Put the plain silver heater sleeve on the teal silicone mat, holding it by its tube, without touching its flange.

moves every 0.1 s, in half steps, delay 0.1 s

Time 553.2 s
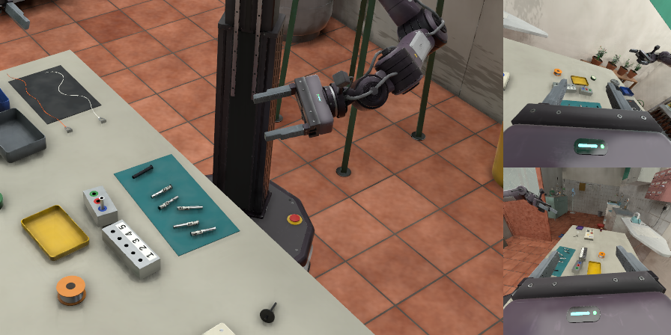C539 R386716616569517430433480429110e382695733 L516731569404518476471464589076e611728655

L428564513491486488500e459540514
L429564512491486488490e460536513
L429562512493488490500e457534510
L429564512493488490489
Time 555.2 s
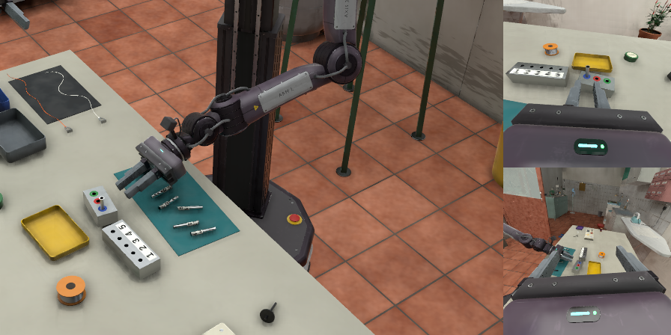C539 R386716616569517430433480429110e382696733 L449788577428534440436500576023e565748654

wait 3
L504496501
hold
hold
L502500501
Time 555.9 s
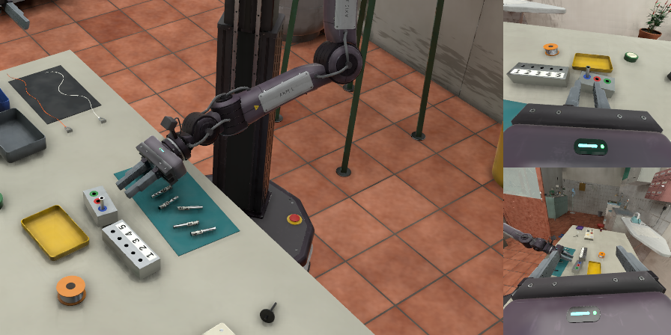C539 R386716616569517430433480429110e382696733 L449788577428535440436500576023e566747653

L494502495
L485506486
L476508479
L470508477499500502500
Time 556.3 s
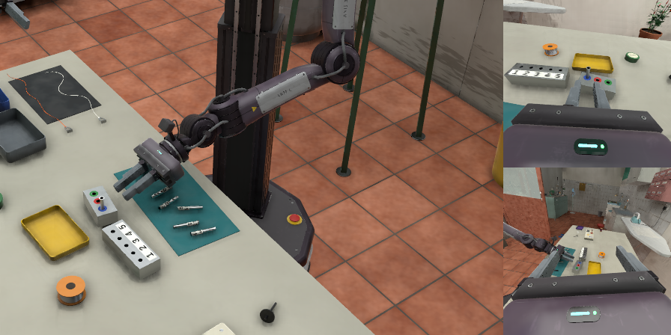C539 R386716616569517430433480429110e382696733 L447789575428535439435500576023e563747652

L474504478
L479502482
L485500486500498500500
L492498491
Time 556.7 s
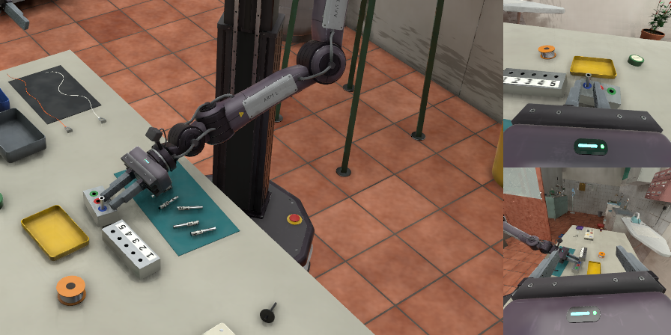C539 R386716616569517430432480429110e382696733 L441790570428534439436500576023e555745649

hold
L500498500
hold
hold
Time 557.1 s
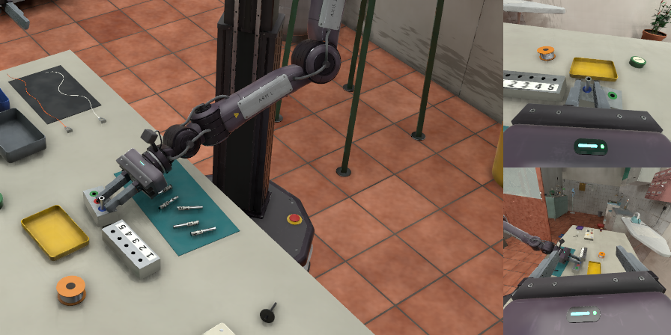C539 R386716616569517430433480429110e382696733 L439790569429534439435500576023e552745648

L503498502500500500494
hold
hold
hold
L503498502500500500494
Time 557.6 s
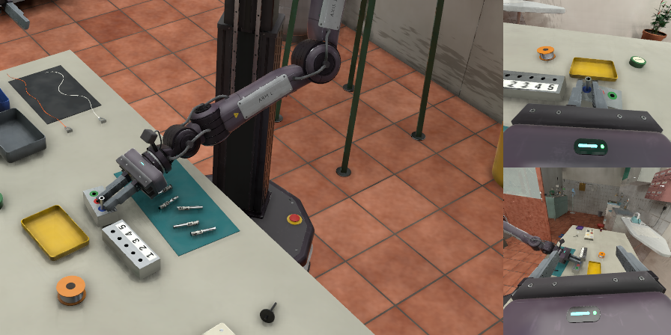C539 R386716616569517430433480429110e382696733 L439790569429534439435500576017e552745648

hold
L502498501500500500497
hold
L503498500500500500497
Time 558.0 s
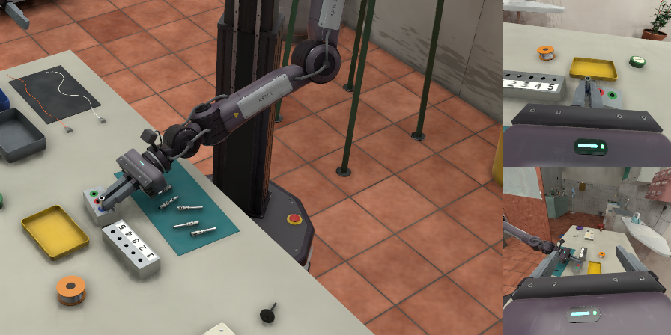C539 R386716616569517430433480429110e382696733 L439790569429534439435500576008e552745648

hold
L503496500
L503492500
L502486501
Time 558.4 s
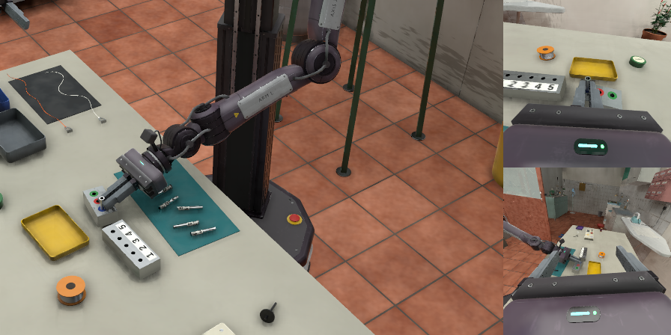C539 R386716616569517430433480429110e382696733 L439790569429534439435500576007e552745648

L502476501
L503466502
L503454502
L503450502502500501500
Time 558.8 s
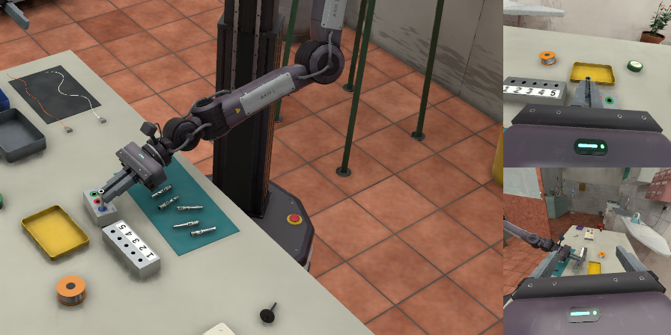C539 R386716616569517430433480429110e382696733 L439784569429534439435500576007e554745648

L502462501509502504500
L502480501520502510500
L505490504528502513500
L505490506532500514500
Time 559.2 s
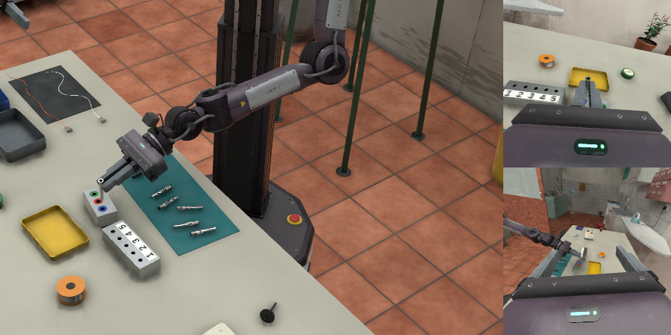C539 R386716616569517430433480429110e382696733 L439778569427536442436492576007e557744647

L507490508535500514500
L507492510536500512500
L509492512536498512500
L509494512536496512500
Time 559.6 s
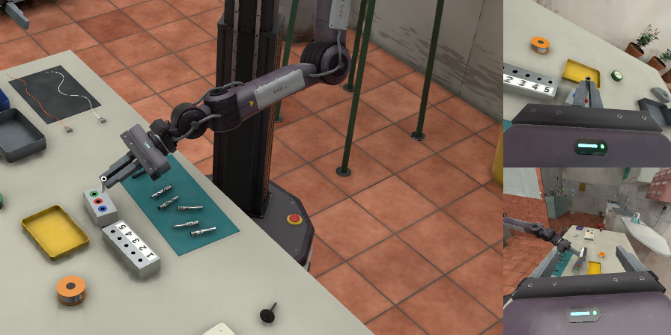C539 R386716616569517430433480429110e382696733 L440776570423543454438462569007e558744647

L510496513536494509500
L511496516536494509500
L512498514536494509500
L514498515535492506500
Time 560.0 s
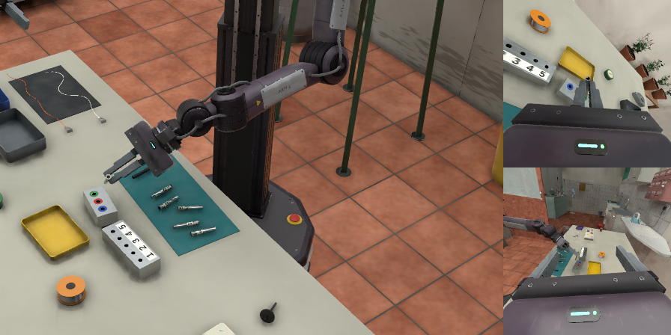C539 R386716616569517430433480429110e382696733 L442776573421549463439440552007e557745648

L514498518536490505500
L514500518536490505500
L514502518536490505500
L514502518535488504500
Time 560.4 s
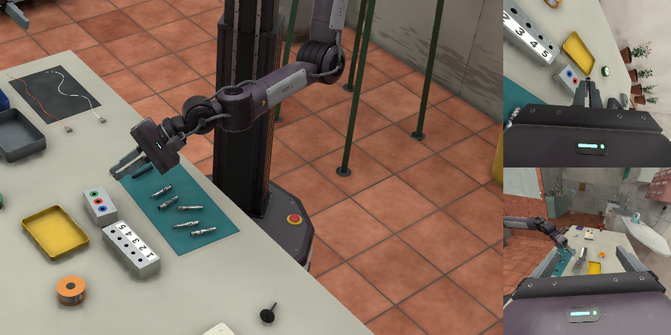C539 R386716616569517430433480429110e382696733 L445776577421555472439426529007e555746650

L516504519533486502500e481506516
L516504519533486502500
L514504521534484501500
L516504519534482501500
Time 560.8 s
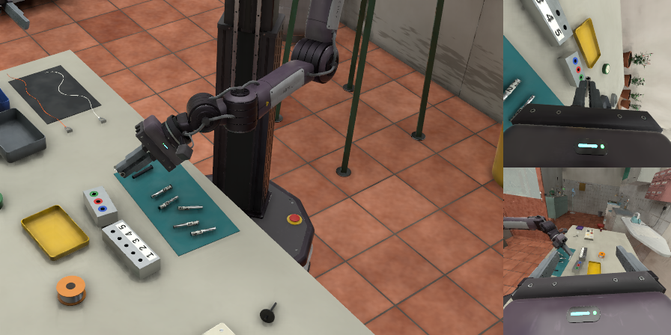C539 R386716616569517430433480429110e382696733 L448777580423560478439421501007e552747653

L516506522534482501500
L517508520533482500500
L516508519531482498500
L516508519531480498500
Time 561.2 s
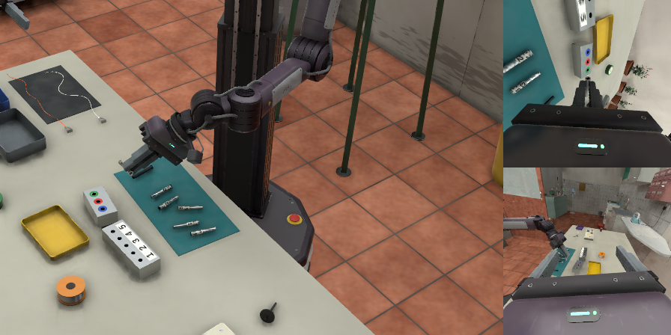C539 R386716616569517430433480429110e382696733 L451779584425564483440424475007e549748657

L516508519530480497500
L516508519530478497500e477500518
L516508519531476496500e474500521
L513510520529478494500e488500509
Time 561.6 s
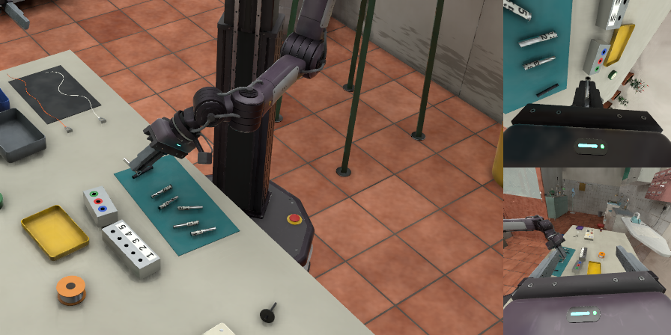C539 R386716616569517430433480429110e382696733 L454781589429569488446436445007e546749661

L514510518526476495500e499500502
L515510516526474495500e496502505
L515510516525474494500e499500502
L512510517526474492500e501500498
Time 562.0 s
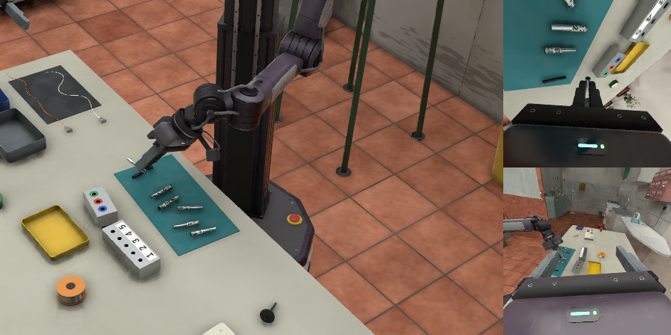C539 R386716616569517430433480429110e382696733 L457784593434575490457452424007e544749664

L514510515526474492500e504500495
L512510514523472492500e499500502
L510510513522470491500e495500506
L509510514522470491500e499500502
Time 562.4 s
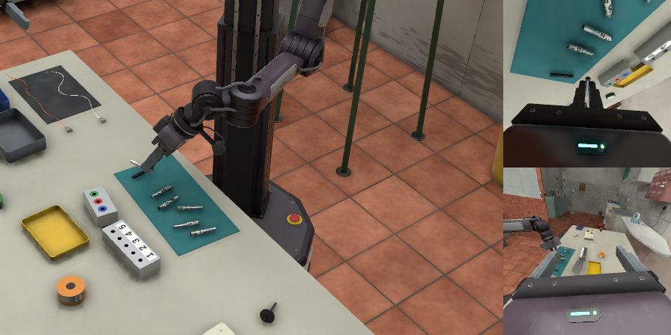C539 R386716616569517430433480429110e382696733 L459786596441581491473470409007e545749664

L510510513519470492500e499500502
L510510510519470492500e499500502
L509510512517470490500e500500497
L508510509516468489500
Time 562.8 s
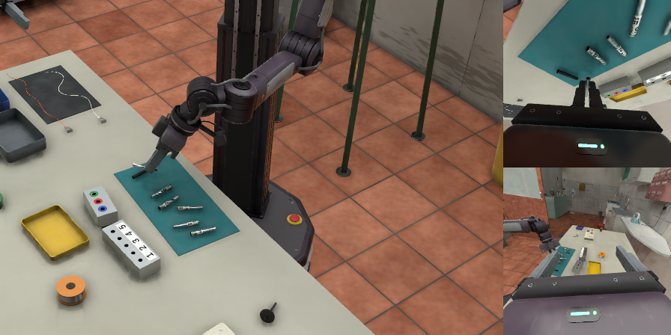C539 R386716616569517430433480429110e382696733 L461789598449586491494486401007e545750666

L507510508514466491500
L507510508514466491500
L507510508513466490500
L505508504510466490500
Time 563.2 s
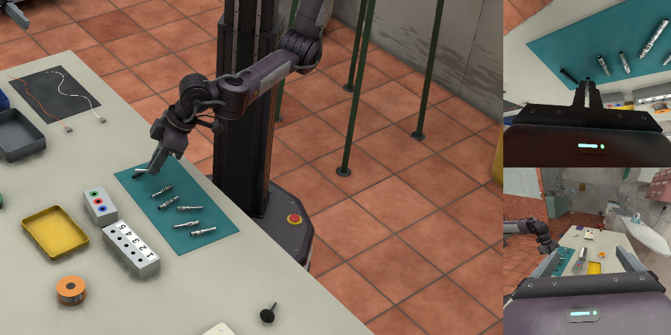C539 R386716616569517430433480429110e382696733 L462792600459590489520497402007e544750667

L505508504507466490500
L505508504506466489500
L503506502504470491500
L502504501504476495500
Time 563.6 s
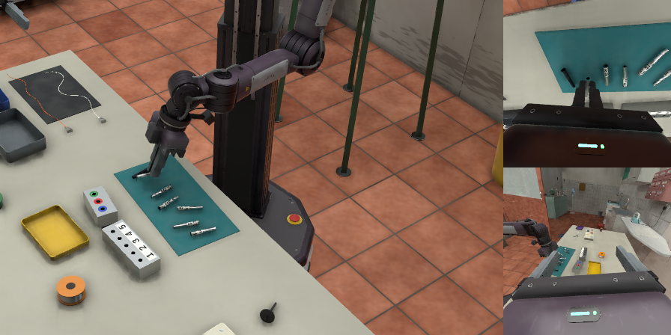C539 R386716616569517430433480429110e382696733 L463794600469594485542500409007e545750667

hold
L503498502500496500500
hold
hold
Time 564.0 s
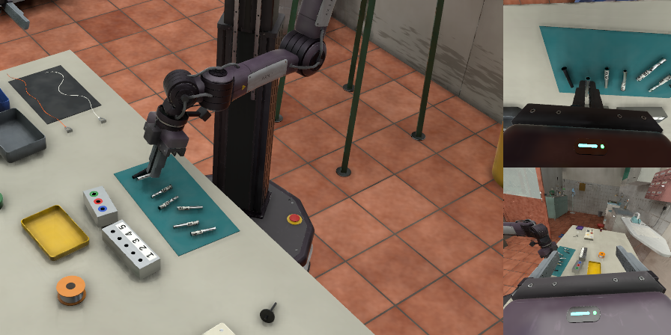C539 R386716616569517430433480429110e382696733 L463794600473595484552500415007e546750666

L500510500
L500520497
L501520498499502502500
L502514501
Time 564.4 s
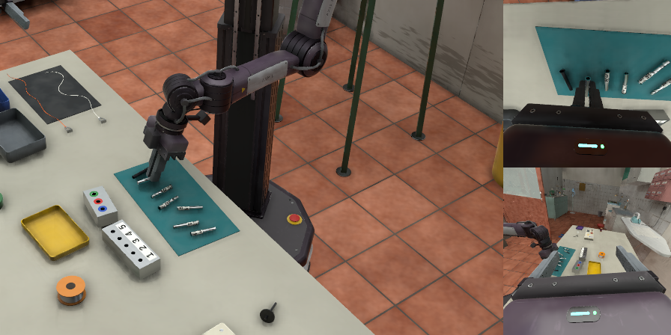C539 R386716616569517430433480429110e382696733 L462797600473595483552500415007e546750665

L502510504
L500506503
L502504501
hold
